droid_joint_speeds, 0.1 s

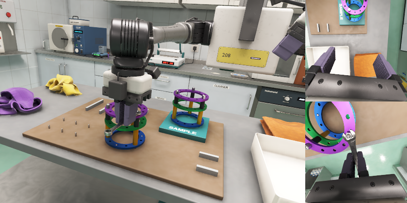R joints 83 27 -81 53 -99 91 -150, 693 -267 128, 1 -1 -100, 8 100 -1, 10. L joints 76 31 -52 115 -80 97 -18, 435 65 295, -7 -45 -89, -98 19 -1, 94. Torso joints 338. Camera 1055 -87 317, -89 -29 -34, -34 94 8

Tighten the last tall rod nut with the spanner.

[-0.01, 0.06, 0.02, 0.03, -0.01, 0.01, 0.54, 1.00, 0.00, 0.00, 0.00, 0.00, 0.00, 0.00, 0.00, 0.00, 0.000]
